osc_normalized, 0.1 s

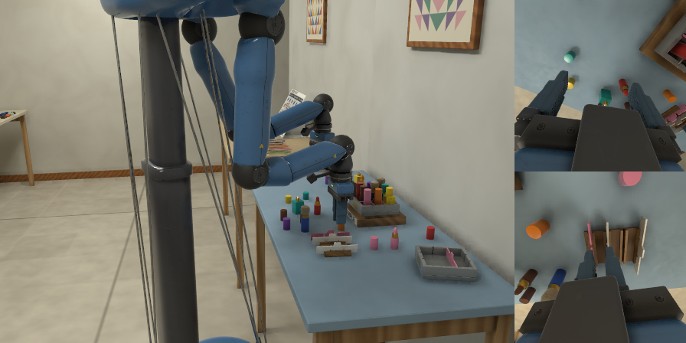R 357 -187 84, 0 -1 -100, -29 -96 1, 18. L 514 139 162, 0 0 -100, 0 -100 0, 94. Base. Camera -488 -1294 625, 44 86 -27, 89 -46 -1

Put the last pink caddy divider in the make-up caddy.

[-0.025, 0.046, -0.044, -0.006, 0.005, -0.045, 0.61, 0.000, 0.000, 0.000, 0.000, 0.000, 0.000, -1.00, 0.000, 0.000, 0.000]
